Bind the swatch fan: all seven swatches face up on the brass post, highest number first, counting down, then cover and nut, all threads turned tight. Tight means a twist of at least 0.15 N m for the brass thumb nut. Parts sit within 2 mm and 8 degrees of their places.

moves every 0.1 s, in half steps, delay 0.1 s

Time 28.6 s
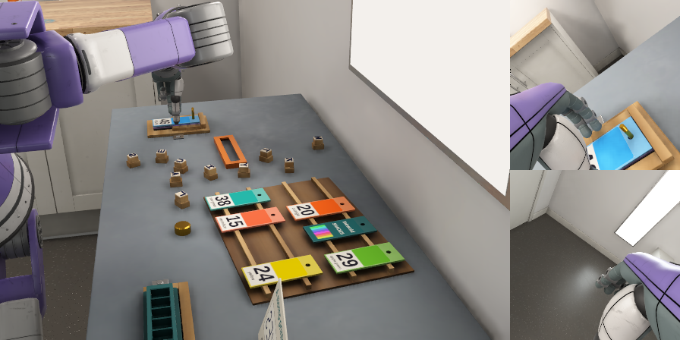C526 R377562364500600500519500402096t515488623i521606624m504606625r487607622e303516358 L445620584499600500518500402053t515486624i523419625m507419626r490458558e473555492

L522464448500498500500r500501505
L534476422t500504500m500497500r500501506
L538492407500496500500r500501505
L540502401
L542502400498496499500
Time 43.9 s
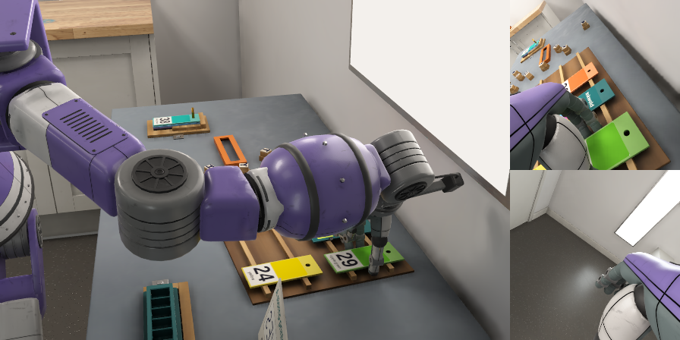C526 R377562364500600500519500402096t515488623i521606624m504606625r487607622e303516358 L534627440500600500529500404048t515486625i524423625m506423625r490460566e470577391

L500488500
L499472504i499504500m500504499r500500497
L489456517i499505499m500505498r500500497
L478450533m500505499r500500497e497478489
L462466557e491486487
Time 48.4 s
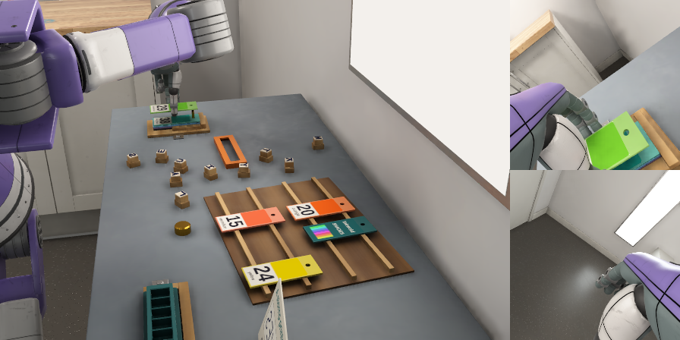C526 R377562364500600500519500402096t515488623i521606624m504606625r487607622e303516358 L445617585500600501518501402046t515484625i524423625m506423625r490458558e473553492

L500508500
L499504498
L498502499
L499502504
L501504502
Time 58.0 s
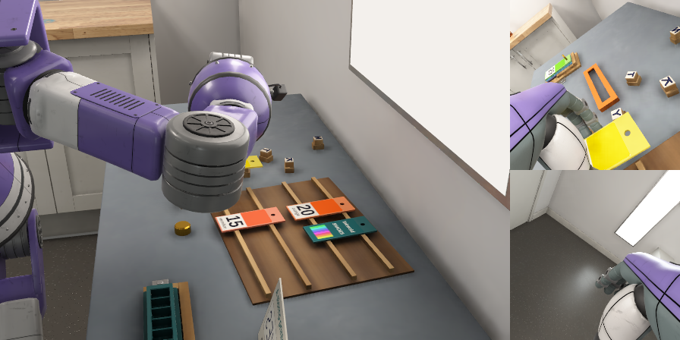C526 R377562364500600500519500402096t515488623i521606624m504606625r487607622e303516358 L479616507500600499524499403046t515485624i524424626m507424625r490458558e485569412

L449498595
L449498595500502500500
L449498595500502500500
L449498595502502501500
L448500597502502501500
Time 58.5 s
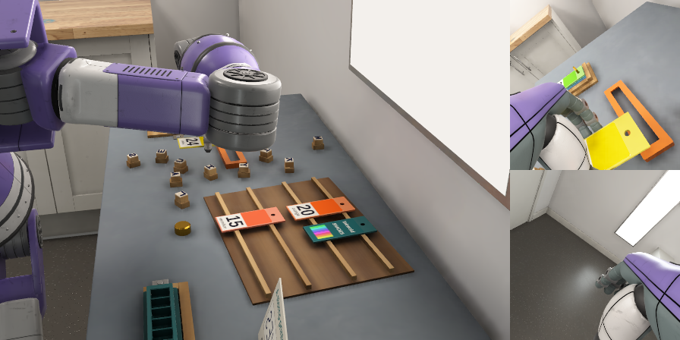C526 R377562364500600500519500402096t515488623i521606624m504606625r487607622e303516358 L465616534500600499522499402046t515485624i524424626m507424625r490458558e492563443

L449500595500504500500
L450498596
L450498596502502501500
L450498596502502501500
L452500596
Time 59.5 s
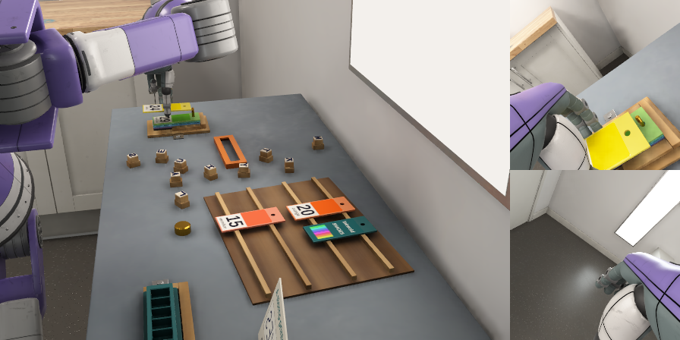C526 R377562364500600500519500402096t515488623i521606624m504606625r487607622e303516358 L440616582500600499519499402046t515485624i524424626m507424625r490458558e472552494

L498502506
hold
hold
L514502502501500496500
L526504504
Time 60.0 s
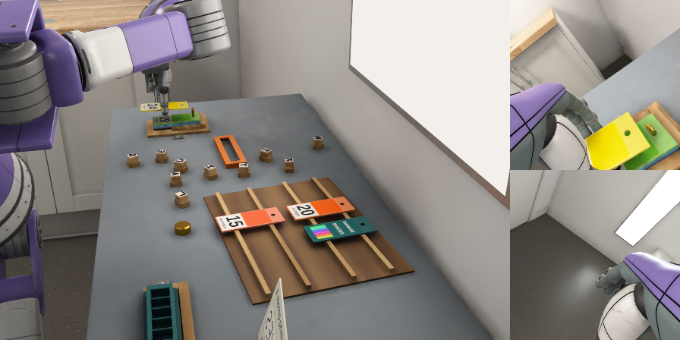C526 R377562364500600500519500402096t515488623i521606624m504606625r487607622e303516358 L439616584500600500519500402046t515485624i524424626m507424625r490458558e472553494

L529504502501500496500
L525504501503500497500
L514506502
L506510500501500498500
L501508498
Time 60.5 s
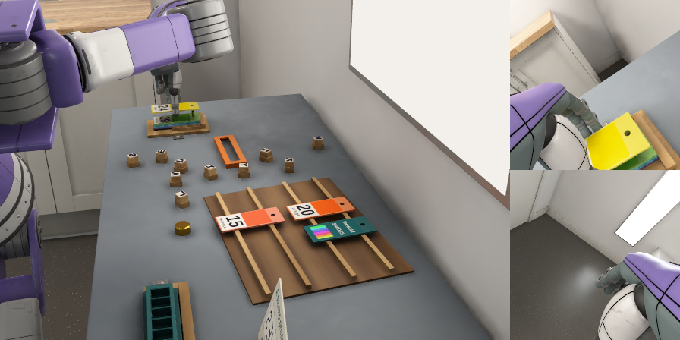C526 R377562364500600500519500402096t515488623i521606624m504606625r487607622e303516358 L445618585503600501519501402046t515485624i524424626m507424625r490458558e473554493

L499504498
L498502499
L499502504
L501502502
L502502501
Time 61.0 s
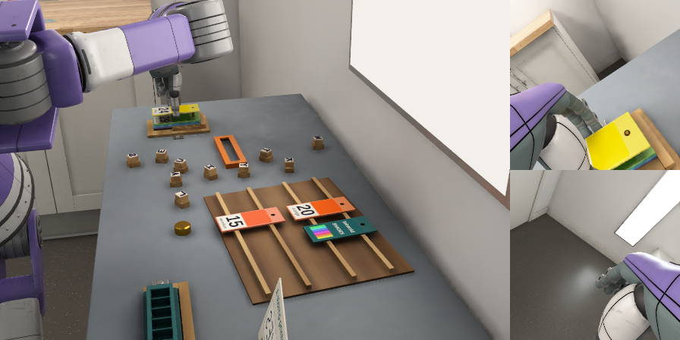C526 R377562364500600500519500402096t515488623i521606624m504606625r487607622e303516358 L445619585503600501519501402046t515485624i524424626m507424625r490458558e472554493

L501502498
hold
L500502500
hold
hold
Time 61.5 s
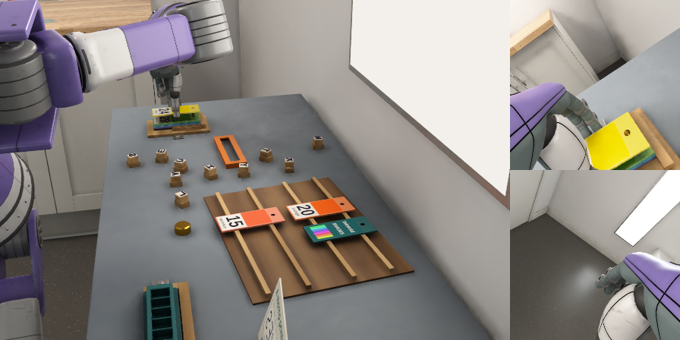C526 R377562364500600500519500402096t515488623i521606624m504606625r487607622e303516358 L445619585503600501519501402046t515485624i524424626m507424625r490458558e472554493

hold
L500508500499502502500
L500516500499502504500
L500518500
L500516500
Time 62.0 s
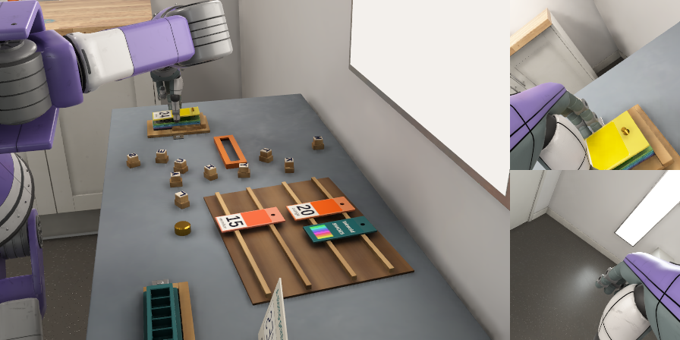C526 R377562364500600500519500402096t515488623i521606624m504606625r487607622e303516358 L445622585502600501518500402046t515485624i524424626m507424625r490458558e472555493

hold
Lt499492499i500504499m499503500
L500502500
hold
hold
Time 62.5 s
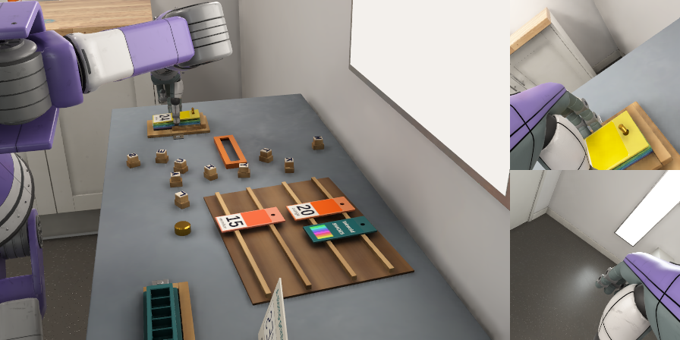C526 R377562364500600500519500402096t515488623i521606624m504606625r487607622e303516358 L445623585502600501518500402046t514485624i524424625m506423625r490458558e472555494

hold
L500500500t500496500i500502500m500502500
L500498500t500501500i500501500m500501500
Li500499500m500499500
L500494500t500501500i500498500m500498500
L501482498t500502500i500497500m500497500
L504472493t500503500i500497500m500497500
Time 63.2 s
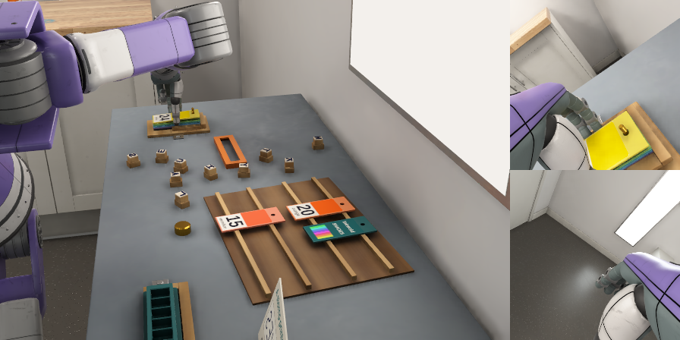C526 R377562364500600500519500402096t515488623i521606624m504606625r487607622e303516358 L445622585502600501518500402050t514487624i524422625m506422626r490458558e472555493

L519468472t500506500i500493500m500493500r500501503
L536468450t500504500r500501505
L552480430499498502500r500501506
L560494418t501501500r500501505
L564500413500498500500
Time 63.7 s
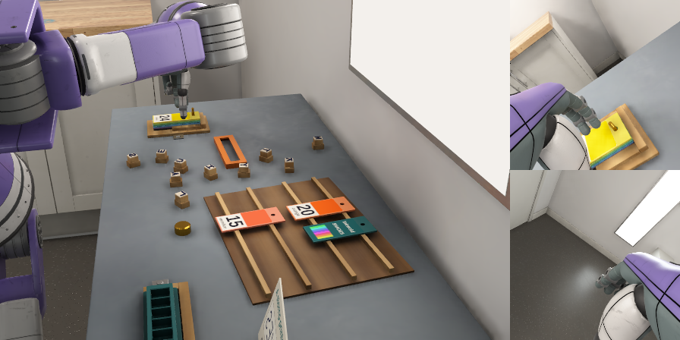C526 R377562364500600500518500402096t515488623i521606624m504606625r487607622e303516358 L454615572501600501519501402062t514492624i524415625m506414626r490459563e484555477

L562500410498496499500
L562502410498496501500m501500500r500500501
L564502413
L567502409500498500500
L565502409498496499500e506534397
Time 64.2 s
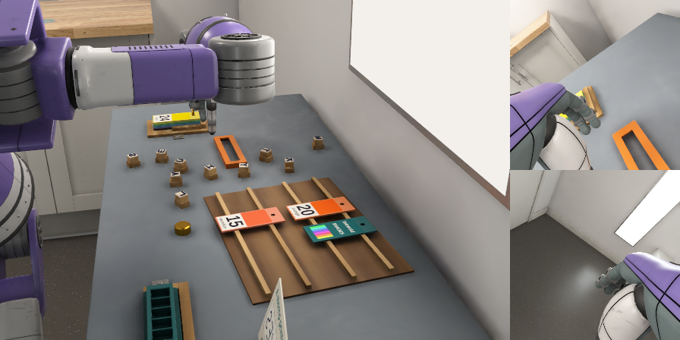C526 R377562364500600500519500402096t515488623i521606624m504606625r487607622e303516358 L472616547501600501521501402062t515492624i524415625m507414626r490460566e492561447

L561502414498496501500
L562504412498496501500
L564502411
L564502413500498500500
L564502413500496500500
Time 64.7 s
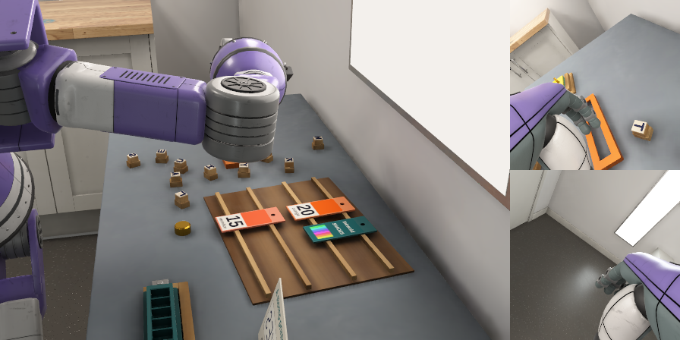C526 R377562364500600500519500402096t515488623i521606624m504606625r487607622e303516358 L489616523500600501525501403062t515492624i524415625m507414626r490460566e489569422

L564502411
L564502413498498501500
L564502413498496501500
L564502413
L562502412498498499500
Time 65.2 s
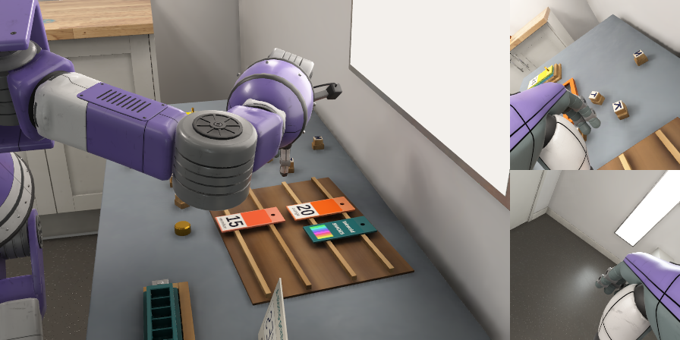C526 R377562364500600500519500402096t515488623i521606624m504606625r487607622e303516358 L507617498500600501528501404062t515492624i524415625m507414626r490460566e481574405

L558504417498498499500
L552510430
L541522446
L524530468
L510520486
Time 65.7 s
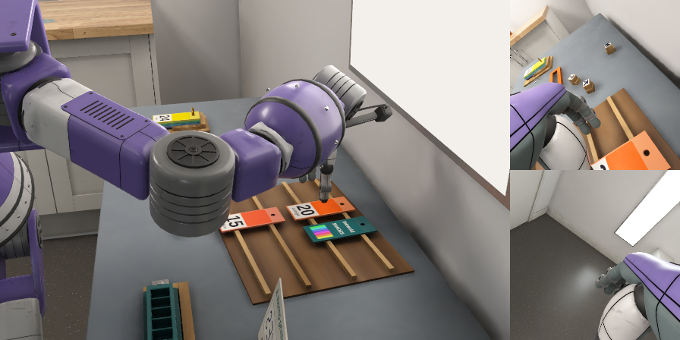C526 R377562364500600500519500402096t515488623i521606624m504606625r487607622e303516358 L521620479500600500529500404062t515492624i524415625m507414626r490460566e477576399

L501508496
hold
L500500500
L500502500t500497500i500503500m500503500
L500512500t500496500i500502500m500502499r500500499
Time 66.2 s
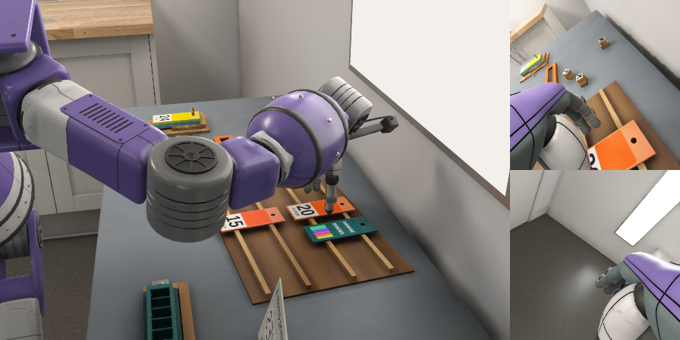C526 R377562364500600500519500402096t515488623i521606624m504606625r487607622e303516358 L521622478500600500529500404061t515492624i524415625m507415626r490460566e476577399

L500522500t500498500i500502500m500502500r500499500
L501524498t500497500i500502500m500502500r500500499e498502499
L501522498t499500500i500501500m500501500r500500501
L500512500
Lt500501500
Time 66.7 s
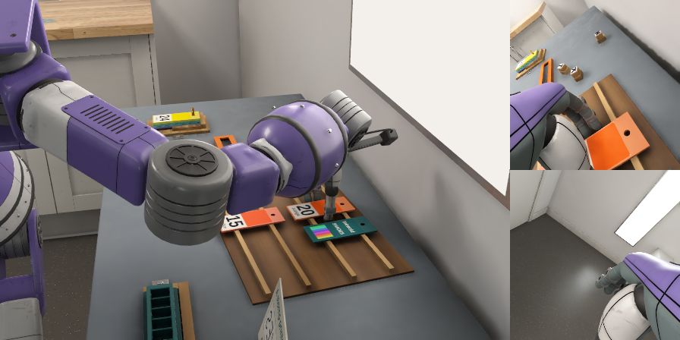C526 R377562364500600500519500402096t515488623i521606624m504606625r487607622e303516358 L521627478500600500529500404056t515489624i524418625m507418625r490460566e476578399

Li500499500
hold
Lt500497500i500503500m500502500
Lt500495500i500505500m500504500
Lm500505500
Lt500495500i500505500m500505500
Li500505500m500504500
Lt500501500i500505500m500499500
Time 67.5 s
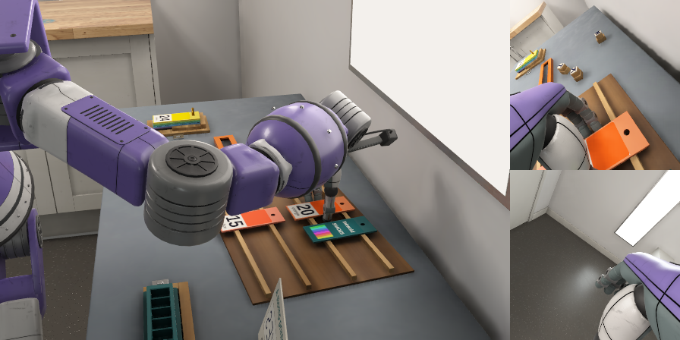C526 R377562364500600500519500402096t515488623i521606624m504606625r487607622e303516358 L521627478500600500529500404048t515486625i524423625m507423625r490460566e476578399

Lt500497500i500501500m500501500r500500499
Lt500492499i499502499m500503499r500500497
L501500498t501491499
L500488500t501491499i499503500r500500497
L497472503i500504500m500504500r500500497
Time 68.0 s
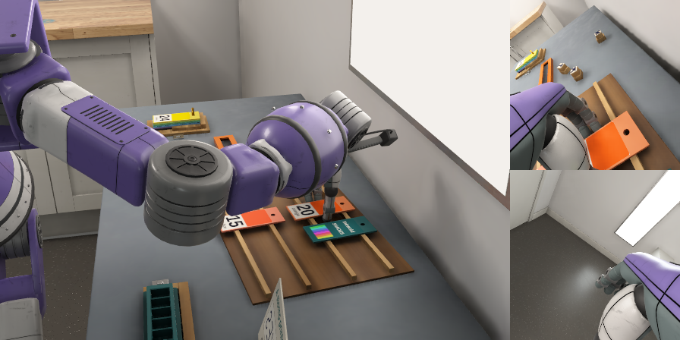C526 R377562364500600500519500402096t515488623i521606624m504606625r487607622e303516358 L521626478500600500529500404046t515485624i523423625m507423625r490460563e476578399

L490456514r500500497
L479450527t500493499r500500497
L462466551
L445484571r500499498
L436494581500502500500e521488529
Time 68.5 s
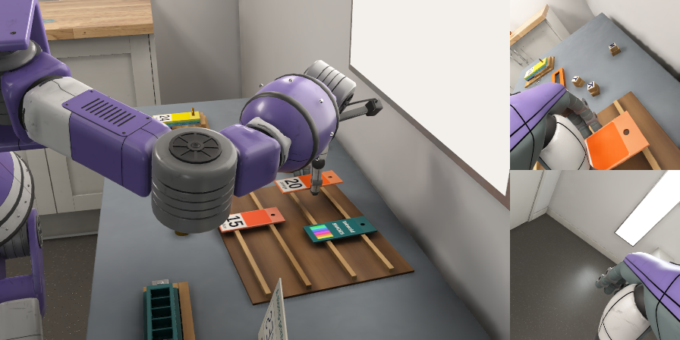C526 R377562364500600500519500402096t515488623i521606624m504606625r487607622e303516358 L513617489500600500529500404046t515485624i524424625m507424626r490459559e479574402

L436498583e523486534
L436498583502504501500r500499499
L436498583
L438498582500502500500
L436498583500502500500
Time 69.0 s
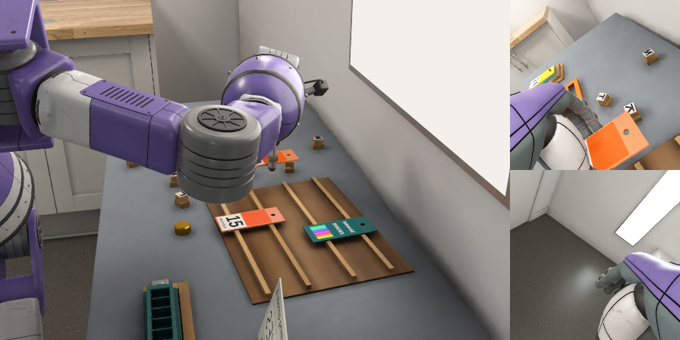C526 R377562364500600500519500402096t515488623i521606624m504606625r487607622e303516358 L495616511500600499526499403046t515485624i524424625m507424626r490458558e486571414

L435498585502504501500
L437498584
L436498581500502500500
L436498583500502500500
L436498583502504501500
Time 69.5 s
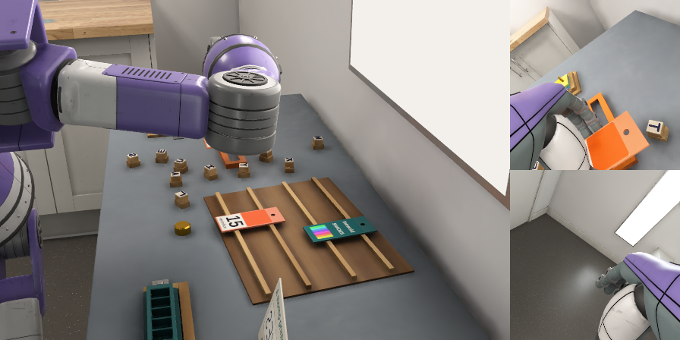C526 R377562364500600500519500402096t515488623i521606624m504606625r487607622e303516358 L478616534500600499523499403046t515485624i524424625m507424626r490458558e492565437

L436498583
L438498582500502500500
L436498581500504500500
L436498581
L436500583502502501500
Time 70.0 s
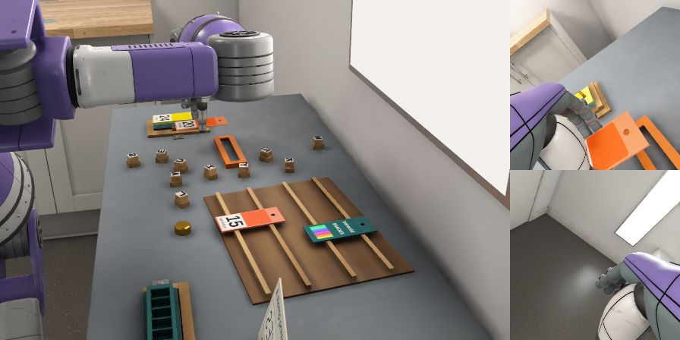C526 R377562364500600500519500402096t515488623i521606624m504606625r487607622e303516358 L460615558500600499520499402046t515485624i524424625m507424626r490458558e488557465

L438500582502502501500
L438498582500502500500
L442500575500502500500
L446502567
L457502554
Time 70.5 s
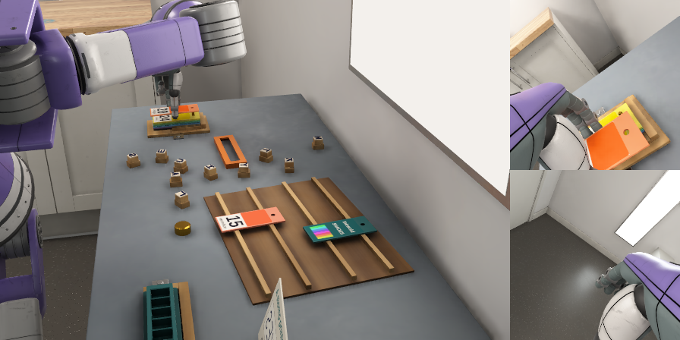C526 R377562364500600500519500402096t515488623i521606624m504606625r487607622e303516358 L443616579500600499519499402046t515485624i524424625m507424626r490458558e476552489

L469506541
L485504521
L496502505
hold
hold
L515502500502500501500
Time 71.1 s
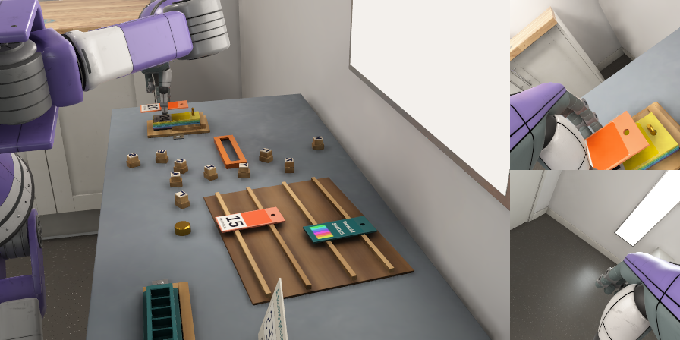C526 R377562364500600500519500402096t515488623i521606624m504606625r487607622e303516358 L439616584500600500519500402046t515485624i524424625m507424626r490458558e471552494

L529502502503500503500
L530502503503500505500
L524504503
L514506502501500502500
L504508499
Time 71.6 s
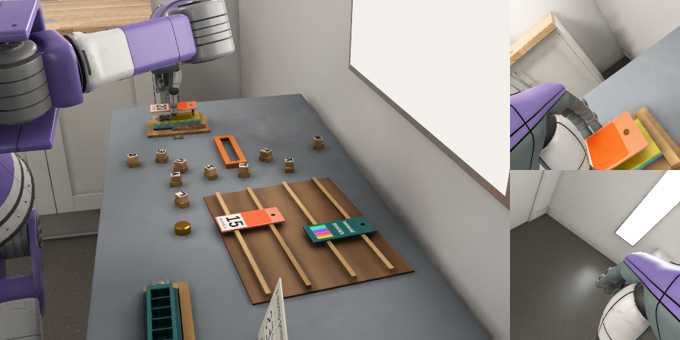C526 R377562364500600500519500402096t515488623i521606624m504606625r487607622e303516358 L445617585497600501519502402046t515485624i524424625m507424626r490458558e474554492

L501508498
L499506498
L498502501
L499502504
L501502502
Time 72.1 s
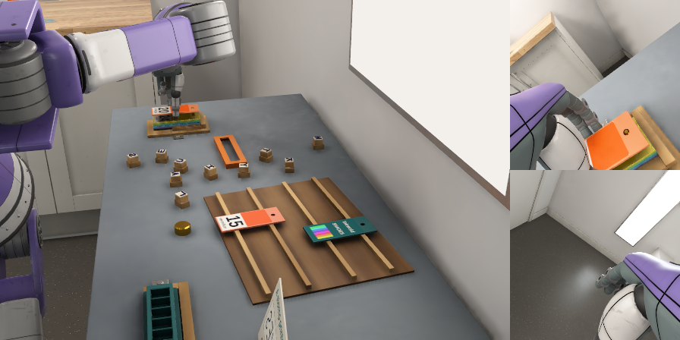C526 R377562364500600500519500402096t515488623i521606624m504606625r487607622e303516358 L445619585497600502519502402046t515485624i524424625m507424626r490458558e473554492

L502502501
hold
L500502500
hold
hold
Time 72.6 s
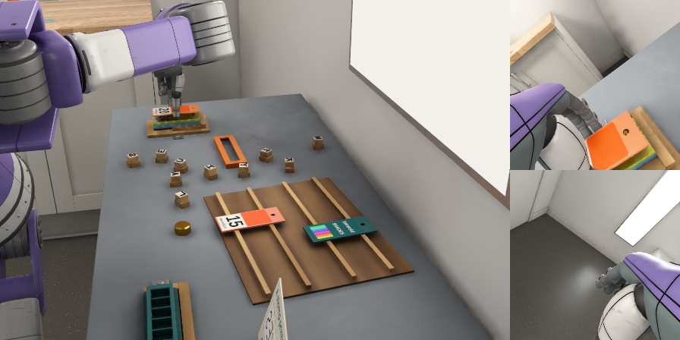C526 R377562364500600500519500402096t515488623i521606624m504606625r487607622e303516358 L445619585497600502519502402046t515485624i524424625m507424626r490458558e473554492

Lt501493500m499504499
hold
L498500499
L498506499499502502500
L500512500
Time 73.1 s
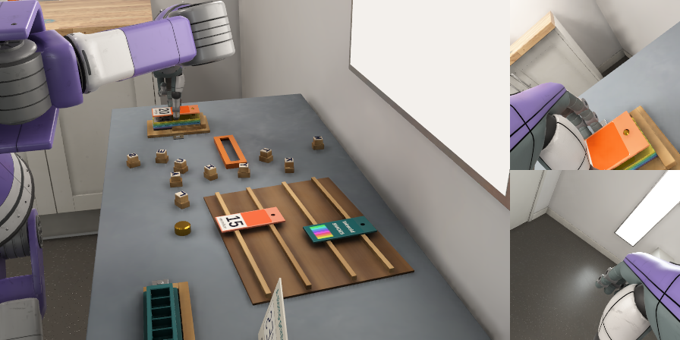C526 R377562364500600500519500402096t515488623i521606624m504606625r487607622e303516358 L445620585496600502518502402046t515485625i524424625m506424625r490458558e473555492

L502516501499500502500
L501514498
L501508498
hold
hold
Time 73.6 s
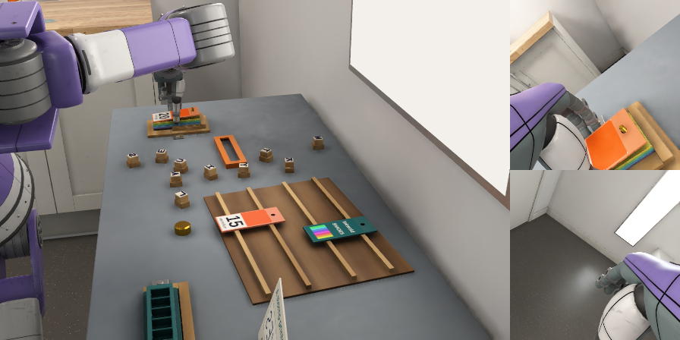C526 R377562364500600500519500402096t515488623i521606624m504606625r487607622e303516358 L445622585495600501518502402046t515485625i524424625m506424625r490458558e473555492

L500502500
Lt500494499i500502500m500503499
L500500500t500498500i500501500m500501500
Lt500501500i500499500m500499500
L500498500t500501500i500499500m500499500
L500494500t500502500i500498500m500498500
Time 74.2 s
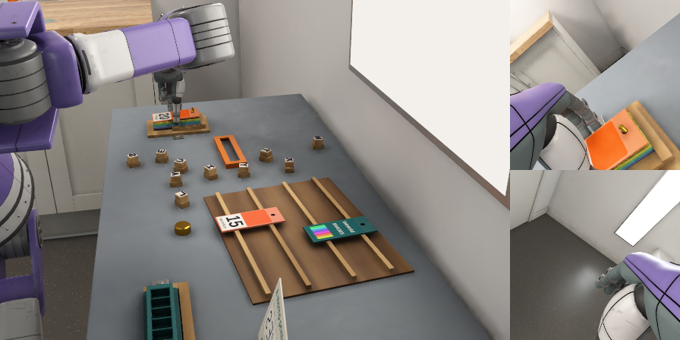C526 R377562364500600500519500402096t515488623i521606624m504606625r487607622e303516358 L445622585495600501518502402048t515486625i524423625m506423625r490458558e473555492

L501484498t500503500i500497500m500497500
L502474492t500505500i500494500m500494500r500500501
L511470472t500505500i500493500m500493500r500501504
L522472448t500503500r500501505
L533484424r500501505
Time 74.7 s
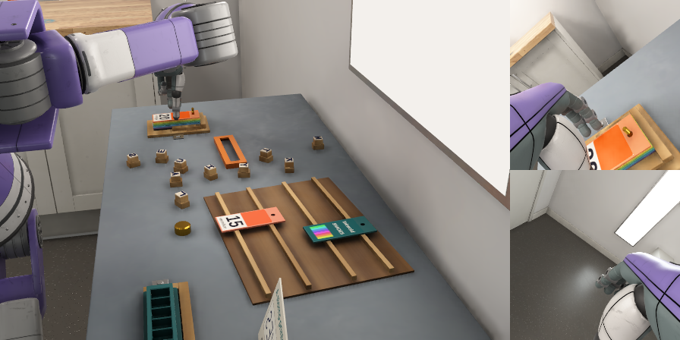C526 R377562364500600500519500402096t515488623i521606624m504606625r487607622e303516358 L447617580495600501518502402061t515491625i524416625m506416625r490459560e478554486

L538494409500498500500r500501504
L539500403498496499500r500501503
L539502405498496499500
L539502403498496499500
L539502403499496498500
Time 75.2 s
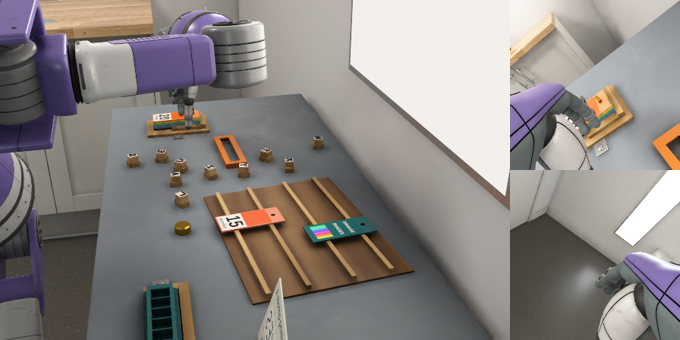C526 R377562364500600500519500402096t515488623i521606624m504606625r487607622e303516358 L457615555496600502520502402063t515492625i524415625m506415625r490460566e490559460

L542502402
L542502402498496499500e505530393
L541504406498496499500e496530394
L541504406498496499500e488524394
L543502404e479518396
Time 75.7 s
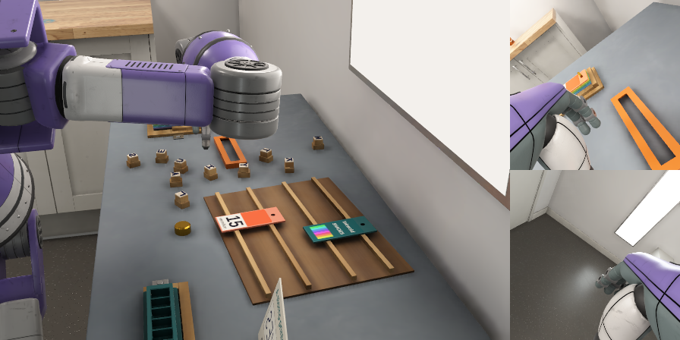C526 R377562364500600500519500402096t515488623i521606624m504606625r487607622e303516358 L469616529497600501524502403063t515492625i524415625m506414625r490460566e491566429

L543502404499498498500e470518397
L543502406499496498500
L543502404
L541502406498496499500
L539502405
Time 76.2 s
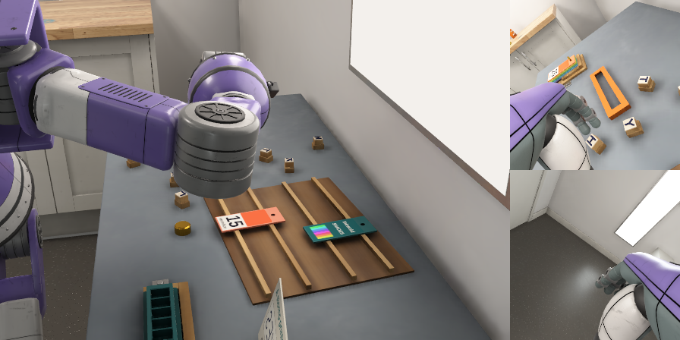C526 R377562364500600500518500402096t515488623i521606624m504606625r487607622e303516358 L480616502499600501526501404063t515492625i524415625m506414625r490460566e480570401

L535502404499498498500
L530502400499498498500
L525506409498498499500
L522512419498498499500
L515522442
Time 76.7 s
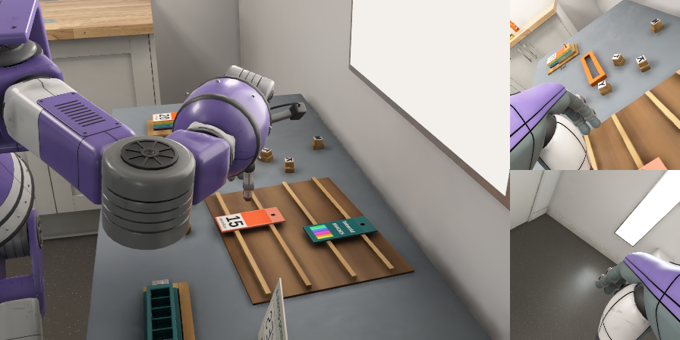C526 R377562364500600500518500402096t515488623i521606624m504606625r487607622e303516358 L488617479500600500529500404063t515492625i524415625m506414625r490460566e466571385

L510528467
L505520485
hold
hold
hold
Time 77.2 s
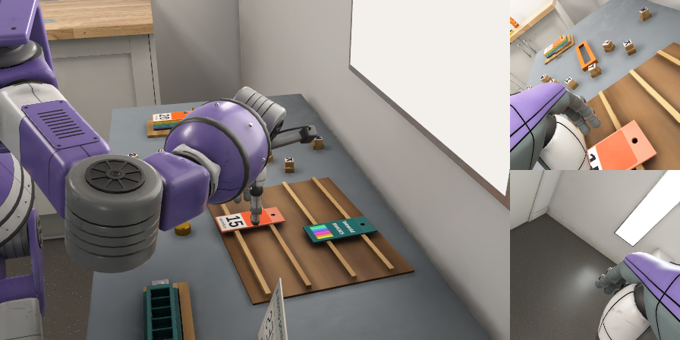C526 R377562364500600500519500402096t515488623i521606624m504606625r487607622e303516358 L490622470500600500529500404063t515492625i524415625m506414625r490460566e460573380

L502512501
L502524499t500495500i500503500m500503500r500500499
L501526498t500499500i500502500m500502500r500500501
L500522500t500498500
L500512500t500494500i500504500m500504500r500500499
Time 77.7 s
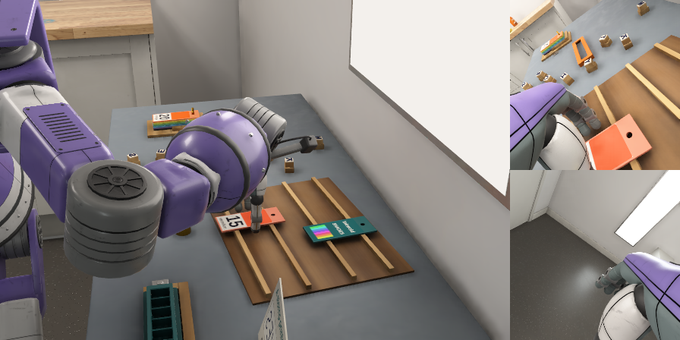C526 R377562364500600500519500402096t515488623i521606624m504606625r487607622e303516358 L491627470500600500529500404059t515490625i524416625m506416625r490460566e459576380

Lt500499500i500501500m500501500r500499500
Lt500495500i500503500m500503500r500500499
Lt500495500r500500497
Li500503500m500504500
Lt500494499i500504499m500504499r500500497
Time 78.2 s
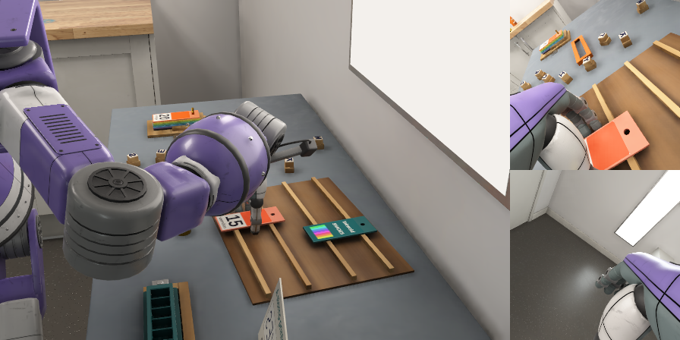C526 R377562364500600500519500402096t515488623i521606624m504606625r487607622e303516358 L491627469500600500529500404049t515485625i524420625m506420625r490460563e459576380

L500500500t500494499i500505500m500505500r500500497
L499488502t500494499
L499470504t500494499i499504500m500504500r500500497
L495456517t500493499m500504499r500499498
L491450537r500499498
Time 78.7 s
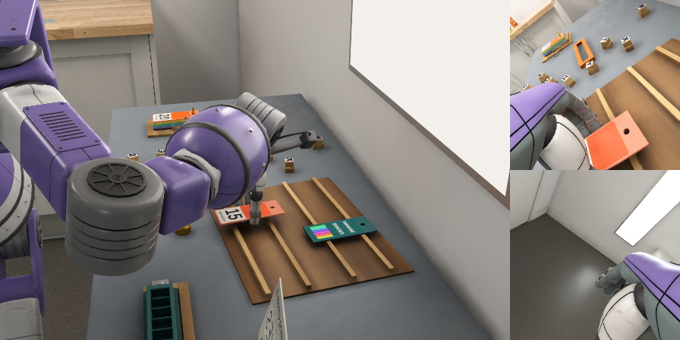C526 R377562364500600500519500402096t515488623i521606624m504606625r487607622e303516358 L490621471500600500529500404046t515484624i523422625m506422625r490459559e461574381

L484466566r500499499
L477486591500502500500e564484557
L472496602500504500500
L469498603
L463498602502502501500
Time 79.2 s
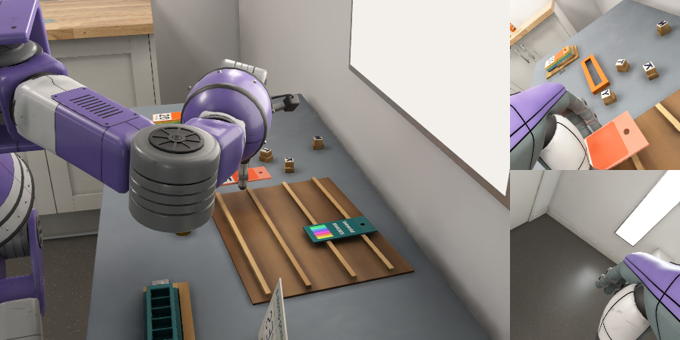C526 R377562364500600500519500402096t515488623i521606624m504606625r487607622e303516358 L484617495500600499527499404046t515484624i523422625m506422625r490458558e477569397

L458498600502504501500
L452498596
L450498591500504500500
L450498591
L449498593502504501500
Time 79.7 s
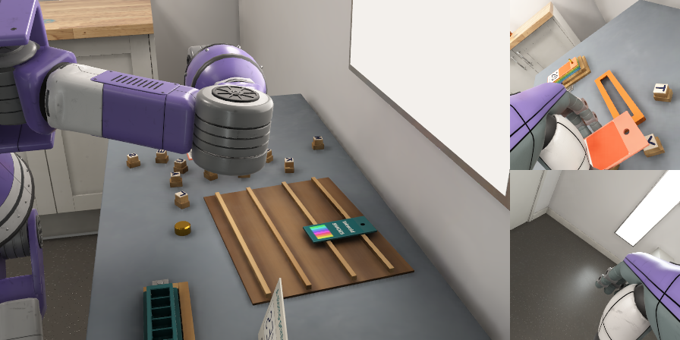C526 R377562364500600500519500402096t515488623i521606624m504606625r487607622e303516358 L471616521500600499524499403046t515484624i523422625m506422625r490458558e490566425

L449498595
L449498593
L449498595502504499500
L451498594
L454498593500502500500
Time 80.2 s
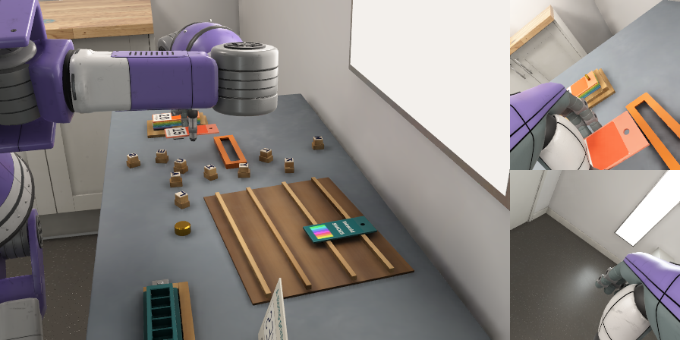C526 R377562364500600500519500402096t515488623i521606624m504606625r487607622e303516358 L457616548500600500521500402046t515484624i523422625m506422625r490458558e490559457

L453498594500504500500
L453498594
L453500594502502501500
L457500589502502501500
L463500581
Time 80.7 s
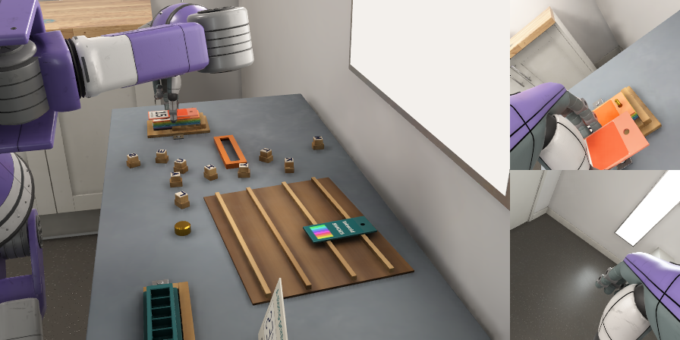C526 R377562364500600500519500402096t515488623i521606624m504606625r487607622e303516358 L445615571500600499519499402046t515484624i523422625m506422625r490458558e482554480

L471502562
L478506546
L491506524
hold
hold
